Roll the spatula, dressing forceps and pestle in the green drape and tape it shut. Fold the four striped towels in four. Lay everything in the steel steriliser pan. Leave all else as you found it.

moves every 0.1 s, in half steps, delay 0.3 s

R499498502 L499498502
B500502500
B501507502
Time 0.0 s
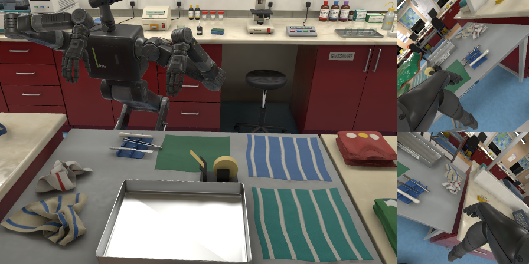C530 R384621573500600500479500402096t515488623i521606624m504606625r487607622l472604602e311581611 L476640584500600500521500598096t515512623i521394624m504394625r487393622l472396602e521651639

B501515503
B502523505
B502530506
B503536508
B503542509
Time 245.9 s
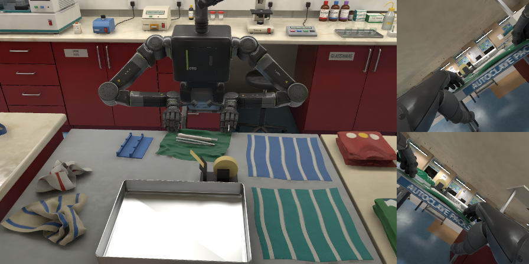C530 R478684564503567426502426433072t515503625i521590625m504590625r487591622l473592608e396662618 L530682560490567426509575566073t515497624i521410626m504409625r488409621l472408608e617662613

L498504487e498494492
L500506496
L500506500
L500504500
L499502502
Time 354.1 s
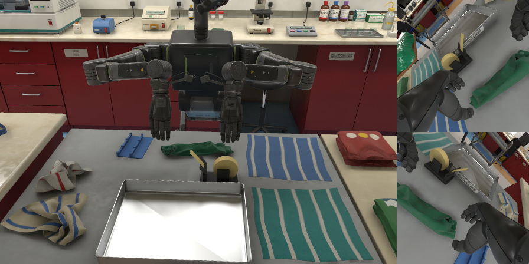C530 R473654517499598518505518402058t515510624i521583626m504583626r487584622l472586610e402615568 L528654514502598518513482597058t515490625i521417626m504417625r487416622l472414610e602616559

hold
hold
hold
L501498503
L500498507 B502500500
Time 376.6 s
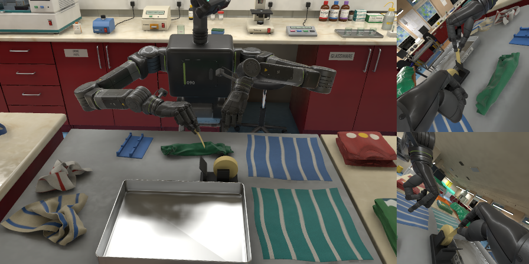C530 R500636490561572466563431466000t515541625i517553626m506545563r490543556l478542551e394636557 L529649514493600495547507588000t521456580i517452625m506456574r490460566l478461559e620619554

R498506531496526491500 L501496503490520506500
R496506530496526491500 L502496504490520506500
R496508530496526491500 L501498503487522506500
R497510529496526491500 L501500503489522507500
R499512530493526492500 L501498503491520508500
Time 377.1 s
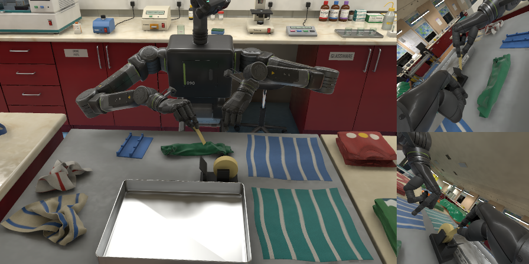C530 R500638498557567453551426456000t515541625i517553626m506545563r490543556l478542551e393650563 L529649514487599488561517577000t521456580i517452625m506456574r490460566l478461559e625621560

R499512530495526493500 L501498503492520509500
R496500500500500500500 L497500501501498498500
hold
hold
hold
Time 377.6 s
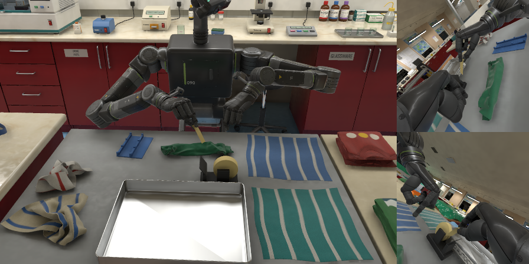C530 R499640502552563442539422451000t515541625i517553626m506545563r490543556l478542551e398663568 L529649514479596482572528563000t521456580i517452625m506456574r490460566l478461559e629624566

hold
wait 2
L497496498 B499500500
L497496494 B497500500
L497496489 B494500500
L498496487 B492500500
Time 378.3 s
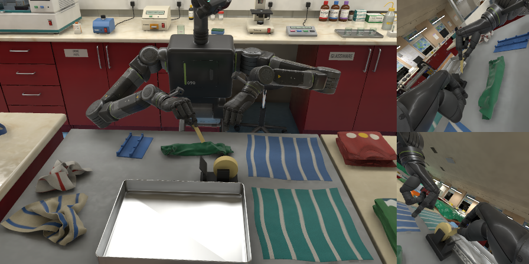C530 R499639502553562442539422451000t515541625i517553626m506545563r490543556l478542551e398663568 L530649514482597483570525567000t521456580i517452625m506456574r490460566l478461559e628623564

L498496483 B490500500
L499498478 B489500500
L499500474 B487500500
L498500471 B486500500
L499498469500498500500 B485500499
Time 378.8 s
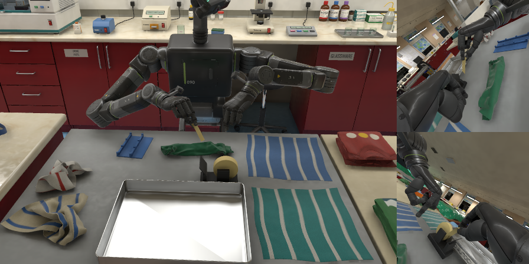C530 R499639505553562442539422451000t515541625i517553626m506545563r490543556l478542551e398663572 L529649514482597483570525567000t521456580i517452625m506456574r490460566l478461559e627623567

L498498467 B484500499
L498498467 B484500500
L497498468 B485500500
L499498469 B485500500
L498498471 B486500500
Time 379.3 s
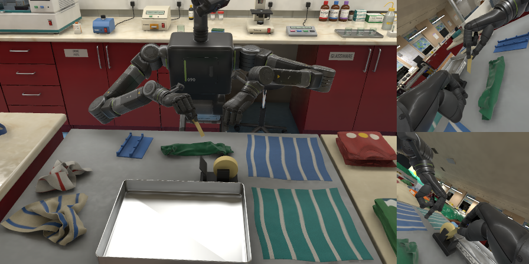C530 R499639513552562442539422451000t515541625i517553626m506545563r490543556l478542551e398663579 L529649514482597484570524567000t521456580i517452625m506456574r490460566l478461559e625624571

L498498476 B487500500
L500498477 B489500499
L500498479 B491500500
L497498485e493494492 B493500500
L497498489 B494500500
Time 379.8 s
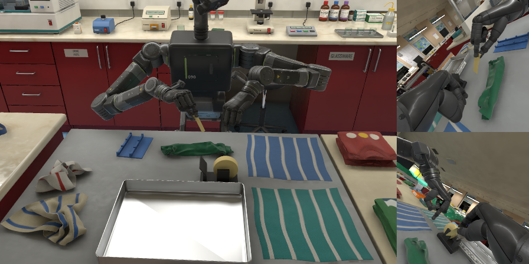C530 R499639521552562442539422451000t515541625i517553626m506545563r490543556l478542551e399663587 L529649514482597484570525567000t521456580i517452625m506456574r490460566l478461559e623625575

hold
hold
L500498500
hold
hold
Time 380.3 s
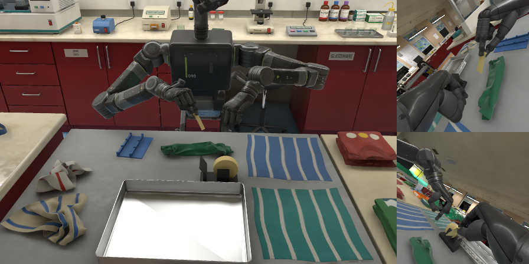C530 R499639525552562442539422451000t515541625i517553626m506545563r490543556l478542551e399663591 L529649514482597484570525567000t521456580i517452625m506456574r490460566l478461559e621624577

hold
R500498504498504499500 L498498503499502502500
R500500504499508497500 L495500501498506503500
R500502504498512496500 L492502502497510505500
R499502506497516494500 L489504503496514507500
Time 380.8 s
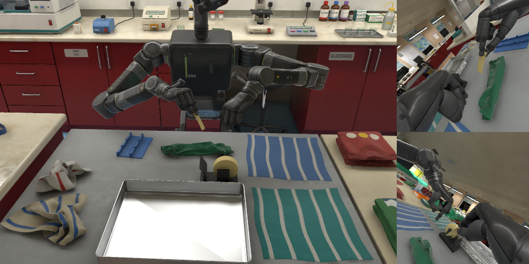C530 R499639524552562442539422451000t515541625i517553626m506545563r490543556l478542551e399664591 L529649514482597483570525567000t521456580i517452625m506456574r490460566l478461559e621624577

R498504508495522493500 L486504504495518509500
R499508509496526491500 L484506504494520510500
R499512509496528491500 L484506504495522513500
R499516509494528490500 L482508503495524513500
R498520508493528492500 L482506503493524512500
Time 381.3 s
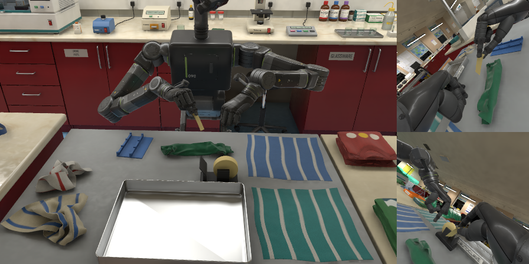C530 R499640525548559435530420449000t515541625i517553626m506545563r490543556l478542551e405672593 L527650514476595483575530560000t521456580i517452625m506456574r490460566l478461559e622626578

R500522507493528492500 L481506505493522512500
R500522507494528490500 L481508505493522512500
R500524507496528491500e565546544 L480508502495522513500
R500524507494528490500e563540548 L480508502495524513500
R500528507493528492500e562536549 L482506503493524512500
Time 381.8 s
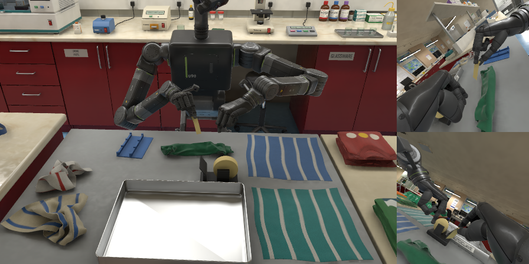C530 R498644526536553423512416448000t515541625i517553626m506545563r490543556l478542551e419687602 L522652515463591484581540543000t521456580i517452625m506456574r490460566l478461559e621632578

R500534507492528491500e549528547 L481508505493524512500
R500536507492526491500e535518536 L481508505494522510500
R501536505492524491500e528512532 L482506503495520509500
R501532505492520493500 L485504503495516509500
R501524505494514494500 L487504502496512507500
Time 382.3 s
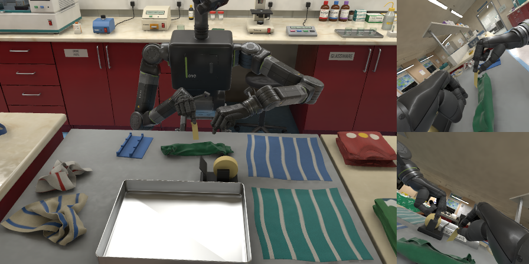C530 R498651527521547414492413451000t514541625i517553626m506545563r490543556l478542551e434696613 L518654515450586488583551524000t521456580i517452625m506456574r490460566l478461559e617640576

R500518504496510495500 L492502502497510505500
R499510502
hold
hold
hold
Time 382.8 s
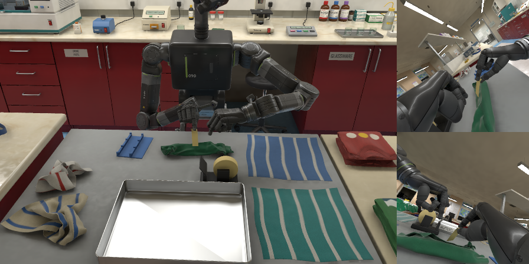C530 R498659528510541409480412458000t514541625i517553626m506545563r490543556l478542551e440699620 L514656516443582492581557511000t521456580i517452625m506456574r490460566l478461559e613645575

hold
hold
R496498502
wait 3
R498498499 L496500502
R498498496 L495500501
R499498495 L492502502
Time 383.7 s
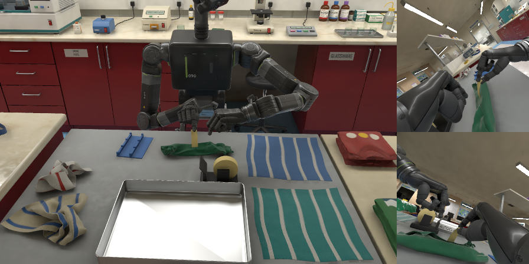C530 R498659528509541409480411458000t514541625i517553626m506545563r490543556l478542551e440699621 L514656516443582492581557510000t521456580i517452625m506456574r490460566l478461559e612646574

R497498494500502500500 L490502501
R498498492 L487502502
R498500492 L486504501
R499502495 L486504501
R498504499 L486504501
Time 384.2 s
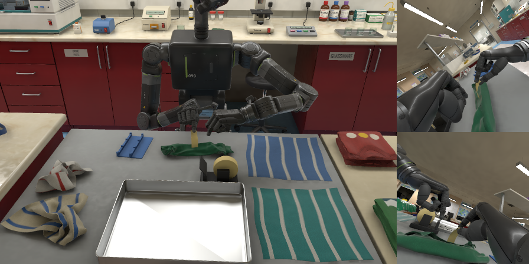C530 R498659526509541409479411458000t514541625i517553626m506545563r490543556l478542551e440699620 L513656516443582492581557510000t521456580i517452625m506456574r490460566l478461559e612646574

R497504501499500502500 L487504502
R499508502 L487504502
R498508503 L487504502
R500510504 L486506504
R498508503 L486506504
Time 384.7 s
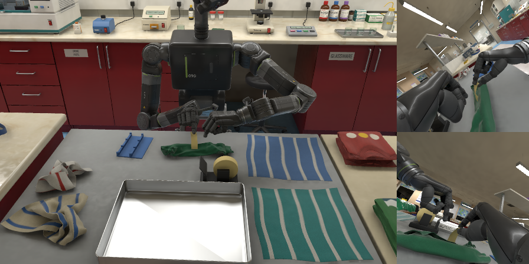C530 R498660525508541409480411459000t514541625i517553626m506545563r490543556l478542551e440699620 L510658515443582492581557510000t521456580i517452625m506456574r490460566l478461559e610647573

R498510503 L486506504502500501500
R498508503498500499500 L487504502
R499508506 L487506502
R499508506496500500500 L487506502e497496494
R499508506496500500500 L487506502e496496495
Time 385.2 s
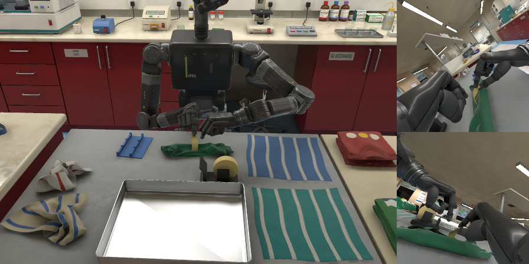C530 R498663526508541409480411459000t514541625i517553626m506545563r490543556l478542551e440699621 L507660516443582493581558511000t521456580i517452625m506456574r490460566l478461559e608648572

R499508506496500500500 L487504502
R499506509496500500500 L486504504
R499506509496500500500 L486506504
R499506509496500500500 L487506502
R499506509496500500500 L489506503
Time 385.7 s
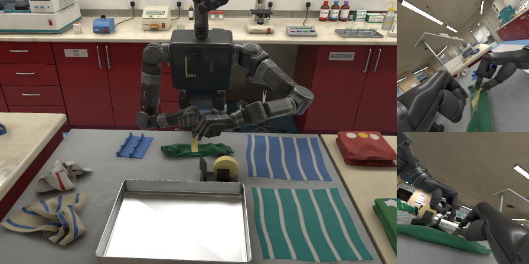C530 R498666527508537408480410462000t514541625i517553626m506545563r490543556l478542551e438699623 L504662516443582493581558511000t521456580i517452625m506456574r490460566l478461559e607648571

R499504509 L492504502
R499502506497500501500 L494502503
L495502501
R498500503
hold
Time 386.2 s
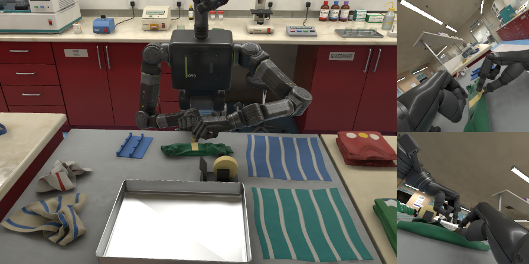C530 R498667528508535407480409464000t514541625i517553626m506545563r490543556l478542551e437699625 L502663516443582493581558511000t521456580i517452625m506456574r490460566l478461559e606649571

hold
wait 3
L498498503
L498500503
L499504506498500499500
L499506506
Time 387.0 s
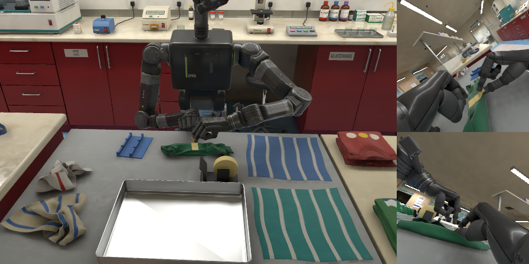C530 R498667529508534406480408465000t514541625i517553626m506545563r490543556l478542551e437699625 L501664516443582493581558511000t521456580i517452625m506456574r490460566l478461559e605650570

L500508507
L499508506
L499506506
L500504504
L500504504
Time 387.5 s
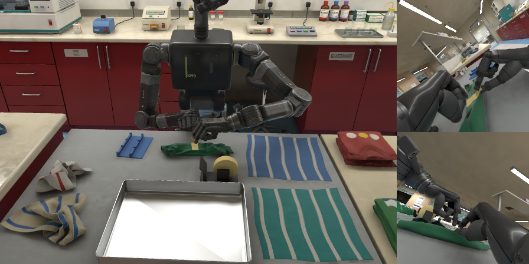C530 R498667529508534406480408465000t514541625i517553626m506545563r490543556l478542551e437699625 L501666517443582492581557510000t521456580i517452625m506456574r490460566l478461559e606650571

L499504502
L499504502
L499506502
L499506502
L499506502
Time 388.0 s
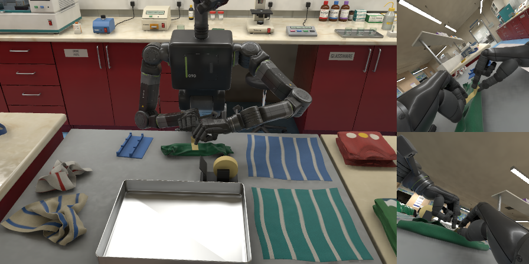C530 R498667529508534406480408465000t514541625i517553626m506545563r490543556l478542551e437699625 L501667517443582492581558511000t521456580i517452625m506456574r490460566l478461559e606651572

L499504502
L499504502
L499506502
L499506502
L499506502
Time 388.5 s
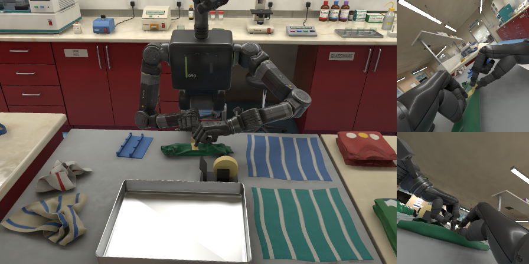C530 R498667529508534406480408465000t514541625i517553626m506545563r490543556l478542551e437699625 L501669517443582492581558510000t521456580i517452625m506456574r490460566l478461559e606652572

L499506502
L499506502
L499506502
L497506501i500501500
L497506501
